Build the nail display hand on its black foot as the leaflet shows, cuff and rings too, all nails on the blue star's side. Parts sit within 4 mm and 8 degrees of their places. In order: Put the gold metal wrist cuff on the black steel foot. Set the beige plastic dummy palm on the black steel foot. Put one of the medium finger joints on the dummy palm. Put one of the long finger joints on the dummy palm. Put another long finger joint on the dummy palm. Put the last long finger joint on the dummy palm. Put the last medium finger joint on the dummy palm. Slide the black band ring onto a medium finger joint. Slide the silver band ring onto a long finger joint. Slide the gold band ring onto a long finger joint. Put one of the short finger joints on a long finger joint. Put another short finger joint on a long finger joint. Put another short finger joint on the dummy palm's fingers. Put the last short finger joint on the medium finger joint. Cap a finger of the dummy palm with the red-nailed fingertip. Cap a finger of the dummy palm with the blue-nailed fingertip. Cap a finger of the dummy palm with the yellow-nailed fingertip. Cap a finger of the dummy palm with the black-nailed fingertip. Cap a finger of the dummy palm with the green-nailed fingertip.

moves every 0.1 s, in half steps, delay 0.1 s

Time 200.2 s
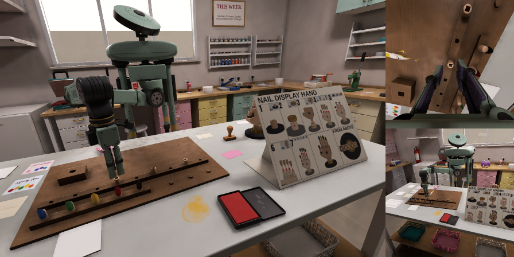C519 R433572375499600503564503423030e379524444

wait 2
R503510500
R503522500
R500534500
R499536502
R500530500
R501520498
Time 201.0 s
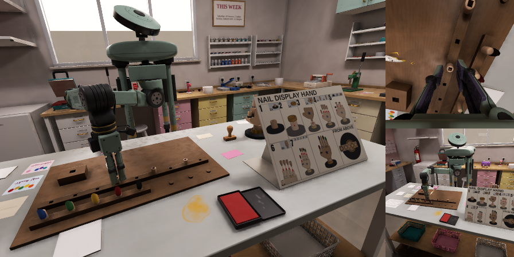C519 R433578375499600503564503423030e379527444

R500510500
hold
hold
hold
R500500500500500500470
hold
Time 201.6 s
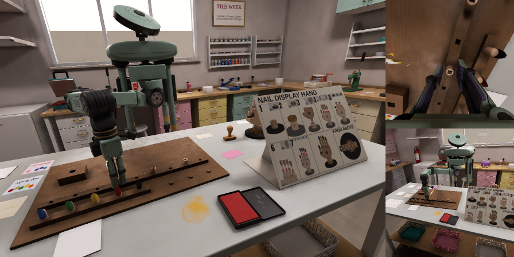C519 R434580375499600503564503423030e378528444

hold
hold
hold
hold
hold
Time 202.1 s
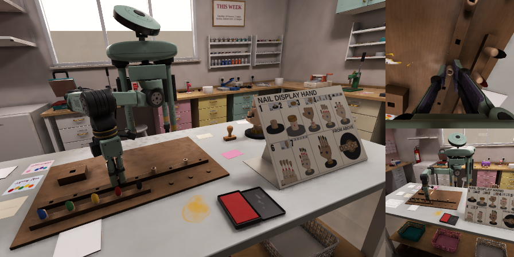C519 R434580375499600503564503423015e378528444

hold
hold
hold
R500484500
R503464500
R517444510
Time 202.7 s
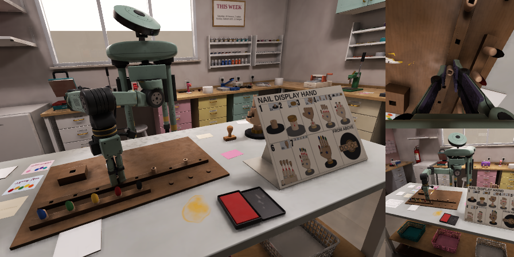C519 R434578375499600503564503423014e379528444

R535436523
R557440538
R574448551
R584460558
R589464561500498500500
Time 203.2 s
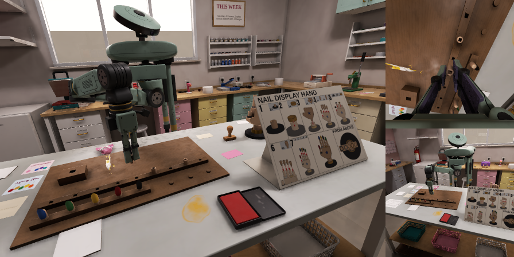C519 R447563384499600503564503423014e382519443

R587470560
R588470563501498498500
R586472562
R591470562
R591470562501498498500
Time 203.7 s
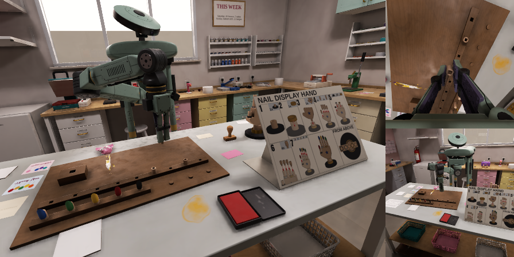C519 R471555401499600502565503424014e391512439

R589470561
R588470563
R586470562498498499500
R591468562
R591470562
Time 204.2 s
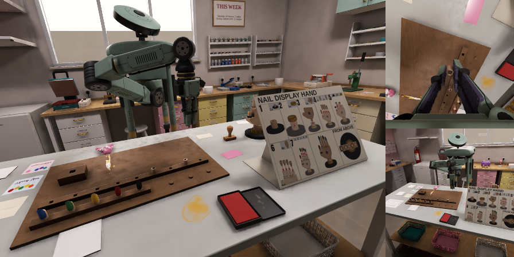C519 R495547418499600502566502425014e407505434

R591470562501498498500
R587470560e582496485
R586470562500498497500e585500487
R586472562
R589470561498498499500
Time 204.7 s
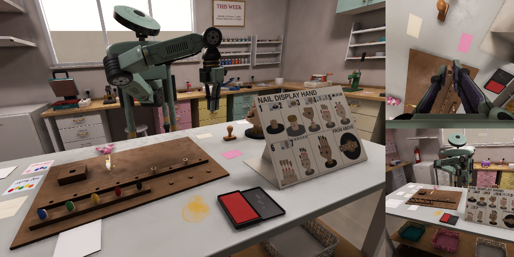C519 R519538434500600502568501426014e429500431

R589470561e597490508
R588470563e603504507
R586472562498498499500
R587472560
R588470563500498497500
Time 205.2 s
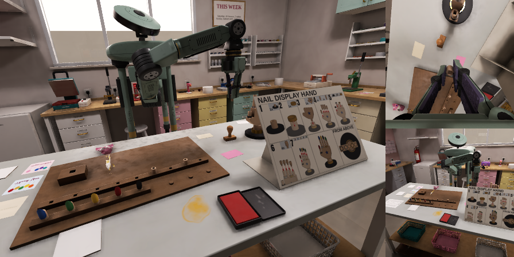C519 R543530451499600501569501427014e456497434

R586470562
R587470560500498497500
R589472561
R587476560498498499500
R579488554
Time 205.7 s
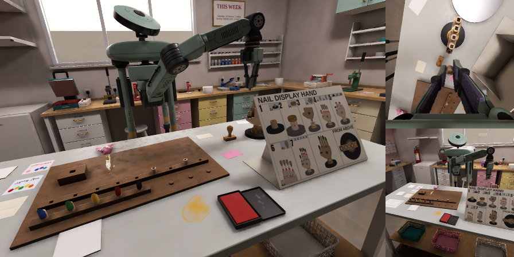C519 R567522468500600501569501428014e481493448

R561504541
R539520525
R516528509
R504522501
R501514498
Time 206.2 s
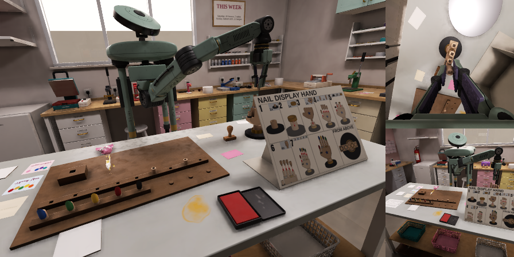C519 R578525476500600500570500428014e495495458

R498508499
R498504499
hold
hold
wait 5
R500516500
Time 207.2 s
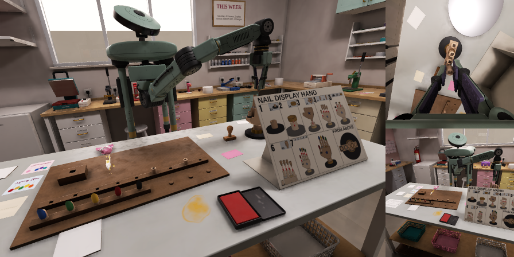C519 R578527476500600500570500428014e494495457

R502532501
R500536500
R500532500
R500524500
R500518500
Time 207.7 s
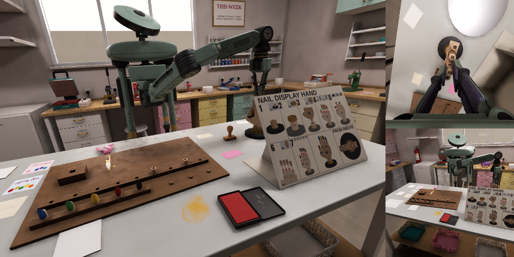C519 R578534476500600500570500428014e494498454

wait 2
R500500500
hold
R500502500
R500508500
R500512500
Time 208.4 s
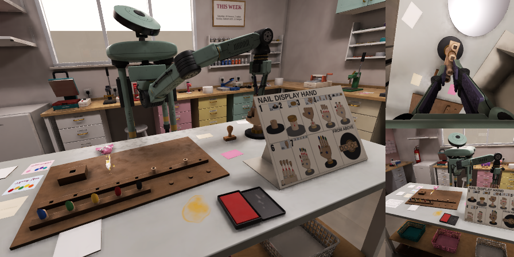C519 R578536476500600500570500428014e494499453

R500510500
hold
hold
R500504500500500500516
hold
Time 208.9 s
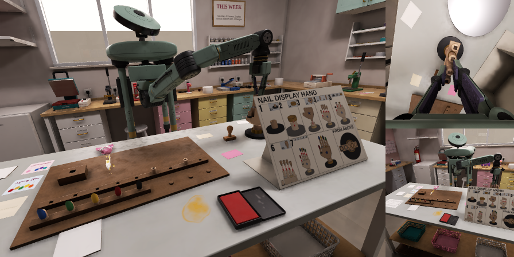C519 R578537476501600500570500428014e493500453

hold
hold
hold
hold
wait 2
R500480500
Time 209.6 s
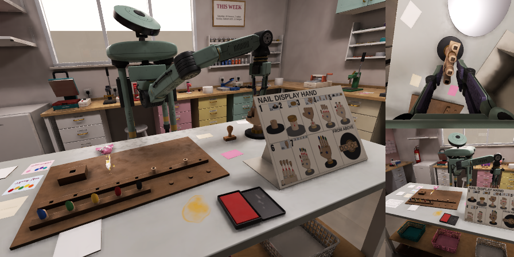C519 R578538476501600500570500428031e493500453

R497460498
R487452491
R473456479
R449474461
R430496447502502501500
